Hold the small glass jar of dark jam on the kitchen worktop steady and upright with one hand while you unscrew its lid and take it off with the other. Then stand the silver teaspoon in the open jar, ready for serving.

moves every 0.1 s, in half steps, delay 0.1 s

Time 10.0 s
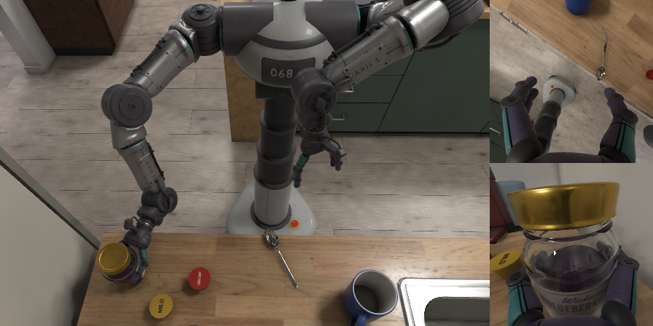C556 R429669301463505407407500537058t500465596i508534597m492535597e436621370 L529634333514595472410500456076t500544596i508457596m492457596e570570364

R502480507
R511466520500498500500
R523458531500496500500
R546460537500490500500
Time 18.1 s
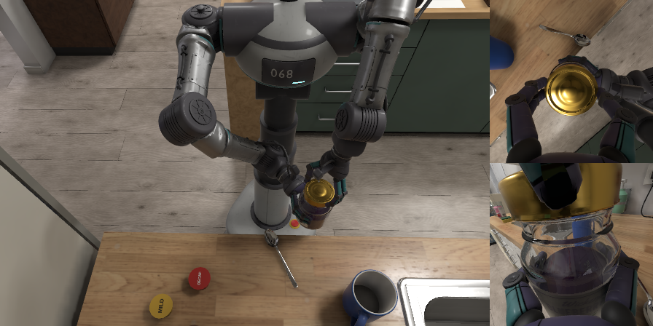C556 R533659326560505420420499440058t500465595i508534596m492534596e469617355 L531643329477595479433500574052t500533596i508469597m492469597e555563374

L497498503500434500500e452500527
L499498504500458500500
L499498502500478500500
hold
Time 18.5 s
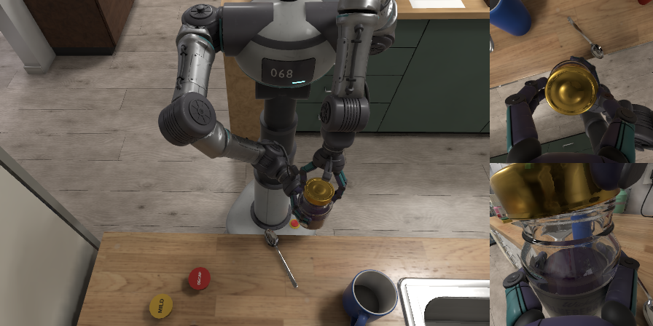C556 R533659326560505420420500440058t500465595i508534596m492534596e469617356 L531643329488595471408500539052t500533596i508469597m492469597e544563380

hold
hold
L500492500e508496500
L502486501e512492503
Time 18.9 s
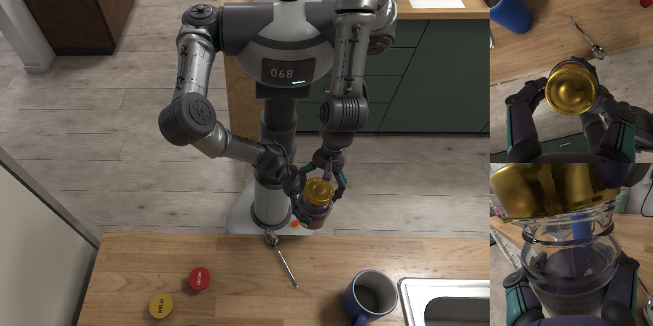C556 R533659326560505420420500440058t500465595i508534596m492534596e469617356 L531643329488595471407500537052t500533596i508469597m492469597e543563381

R492498500500502500500 L511482497500498500500e514492504
R480498497500506500500 L524484494500492500500e519492499
R456498493500514500500 L545500485502486501500e529498485
R431498488502520501500 L566518478502480499500e533508469
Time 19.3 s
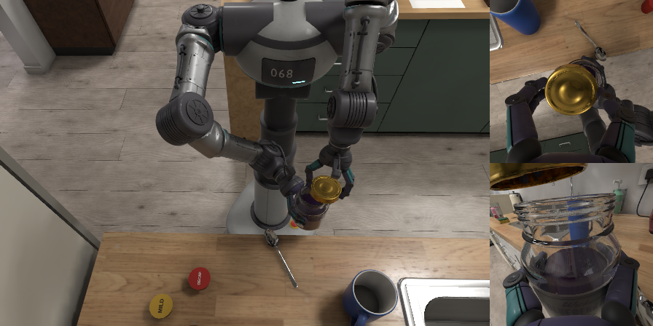C556 R529659326557505418418500443058t500465595i508534596m492534596e467617356 L535640328489595471406500534052t500533596i508469597m492469597e546561381

R412498481502526501500 L579532473501476498500e535514461
R402498481500530500500 L584538470500474500500
R399498482500530500500 L586540471500474500500
R400498480500530500500e438496523 L588540471500474500500
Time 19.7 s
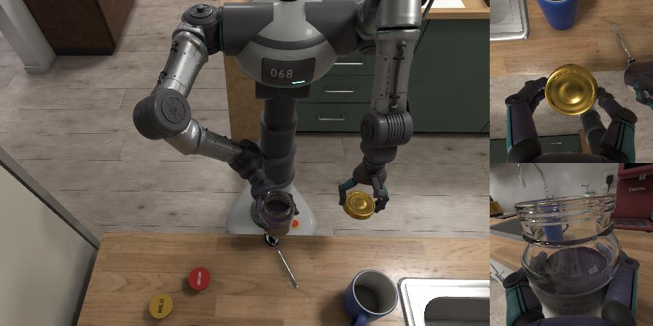C556 R509659322539506408408500461058t500465595i508534596m492534596e457616358 L552647322495595471401499516052t500533596i508469597m492469597e554564373

R398498480499530502500e444494525 L588538471498474499500
R397498482499530502500e450494526 L584540470498474499500
R400498480500532500500e454490525 L576544470498476499500
R400498480500532500500 L563548471500480500500
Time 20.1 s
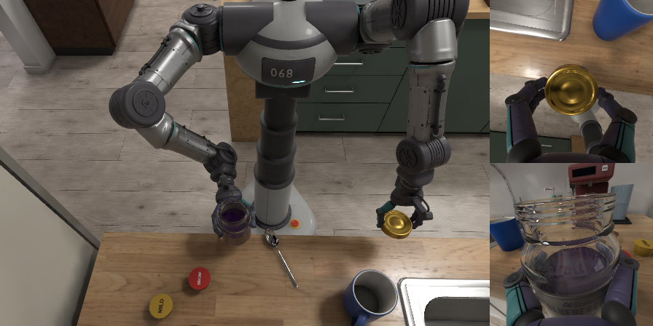C556 R486659318517506402401500483058t500465595i508534596m492534596e444615363 L571656315501595469400499496052t500533596i508469597m492469597e564571364

R398498480500530500500 L543554470500488500500
R398498480500530500500 L524560471499494498500
R400498480500530500500 L511560474
R400498480500530500500 L504554476
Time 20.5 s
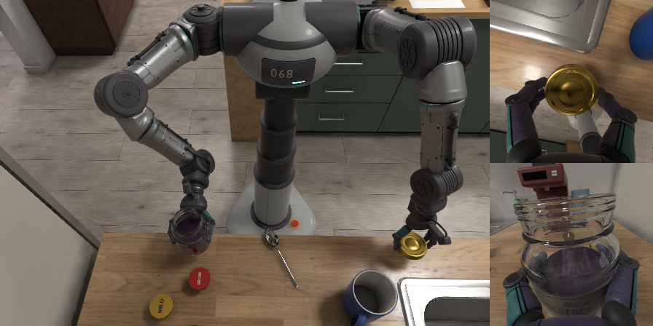C556 R463659313494506400400500506058t500465595i508534596m492534596e436613369 L580669308504595469401500488052t500533596i508469597m492469597e569583356

R399498482500532500500 L502542484
R402500481500530500500 L500530492499500502500
R409504476500526500500 L499516496
R421512471500522500500 L501508498
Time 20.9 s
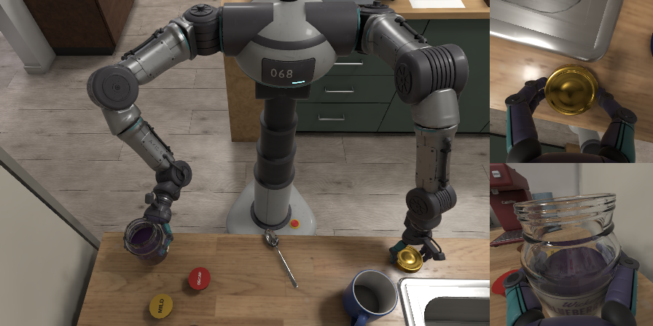C556 R441660308472505404404500528058t500465595i508534596m492534596e431612373 L580677305503595469401500488052t500533596i508469597m492469597e570592352

R444524467500514500500
R468532465500508500500
R484532473
R495526486
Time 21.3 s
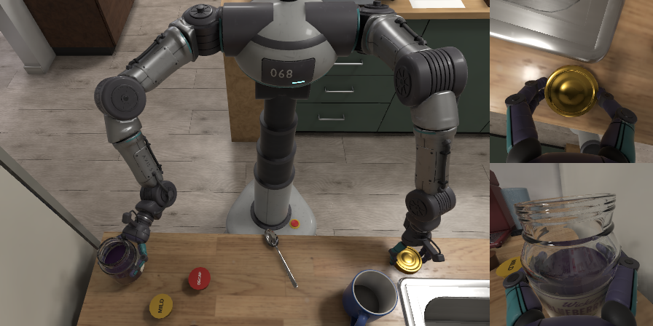C556 R429666301462505407407500538058t500465595i508534596m492534596e434617371 L580678305503595469401500488052t500533596i508469597m492469596e570593352

R502518494
R502510499
hold
hold
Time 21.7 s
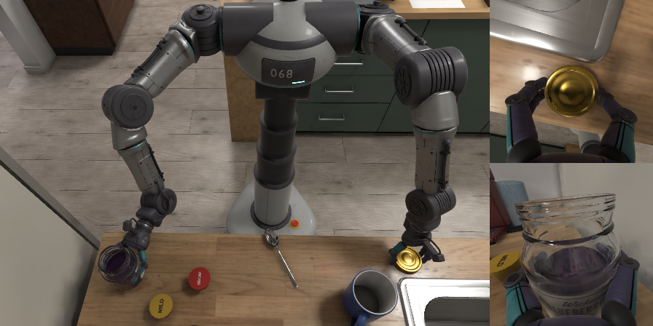C556 R429669300463505407407500538058t500465595i508534596m492534596e437621370 L580678305503595469401500488052t500533596i508469597m492469596e570593352

R502502501t500531495i500477497m500477497 L500502500t500470493i500525495m500526495
Rt500511500i500492500m500492500 L500504500t500489500i500509500m500509500
Rt500499500i500500501m500500501 Lt500501500i500499500m500500501
R500504500m500500501 Lm500499500
Ri500500501 Li500499500
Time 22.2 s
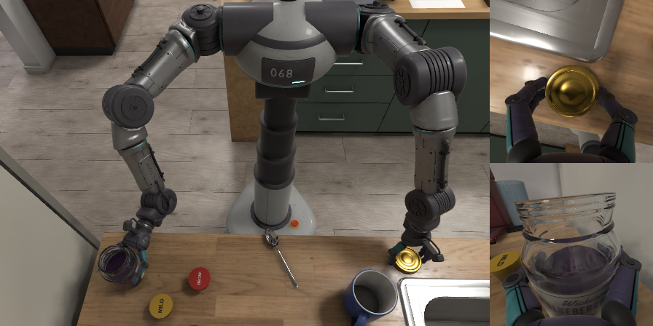C556 R429669300463505407407500537063t500462595i508536596m492537596e437621370 L580678305504595469401500488056t500535596i508468597m492468596e570594352

R502502501t500501500m500499500 Lt500499500i500499500m500498500
Rt500498500i500501500m500501500 Lt500501500i500497500m500496501
R503500505t500494500i500505500m500505500 L501498502t500505500i500494500m500492501
R508498517t500490501i500509500m500510500 L500484508t500509500i500491500m500487500
